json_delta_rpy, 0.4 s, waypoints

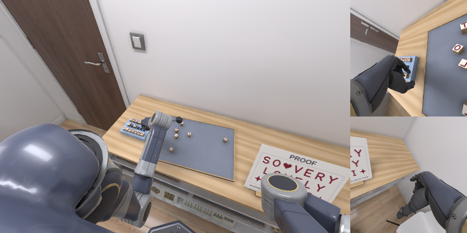R 334 -444 257, 0 0 -100, 68 -73 0, 72, tips 15 -12 123, 15 106 124, 6 44 75, -10 40 66, -22 39 60. L 423 396 74, -19 14 -97, -59 -81 0, 12, tips 15 -28 124, 16 -67 125, 6 -43 74, -10 -40 66, -21 -39 59. Base. Head 32 47. Camera 101 42 700, 58 36 -73, 53 -85 0

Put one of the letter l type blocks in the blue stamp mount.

{"right": {"position": {"x": -0.1, "y": 0.0, "z": 0.0}, "thumb": {"thumb_x": -0.2, "thumb_y": 0.3, "thumb_z": 0.1}, "index": {"index_x": 0.3, "index_y": 0.1, "index_z": 0.5}, "middle": {"middle_x": 0.0, "middle_y": 0.2, "middle_z": 0.1}, "ring": {"ring_x": 0.0, "ring_y": 0.2, "ring_z": 0.2}, "little": {"little_x": 0.4, "little_y": 0.7, "little_z": 0.7}}, "left": {"position": {"x": -2.8, "y": -73.0, "z": -2.8}, "rotation": {"roll": 3.8, "pitch": 5.8, "yaw": -26.2}, "thumb": {"thumb_x": -0.1, "thumb_y": 0.0, "thumb_z": 0.0}, "index": {"index_x": -0.2, "index_y": 0.3, "index_z": -0.1}, "middle": {"middle_x": -0.1, "middle_y": -0.3, "middle_z": -0.4}, "ring": {"ring_x": -0.7, "ring_y": -0.6, "ring_z": -0.4}, "little": {"little_x": 0.2, "little_y": 0.0, "little_z": 0.0}}}
